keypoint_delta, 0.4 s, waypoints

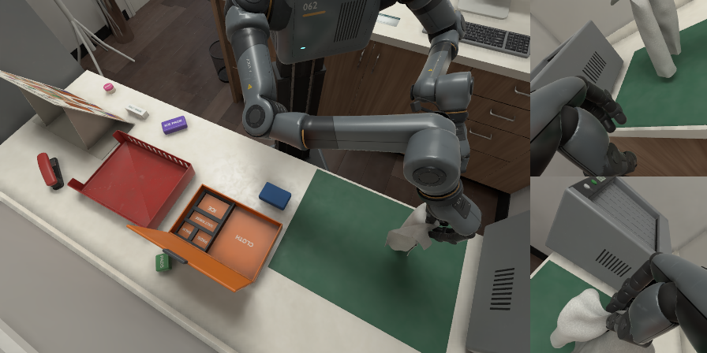R 341 550 156, 1 100 -1, 83 -1 -55, 0, tips 17 38 122, 24 53 125, 6 55 125, -13 47 121. L 460 673 356, 1 98 -18, -12 18 98, 36, tips 17 -21 123, 26 -73 125, 6 -73 125, -15 -73 121. Base. Camera 800, -5 89 45, 100 5 0

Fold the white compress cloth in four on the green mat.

R449540528500501500500501502t505533483i498476488m500487493r500500500 L499500500502499496500500505t500500500i500501500r500500500 B500500500
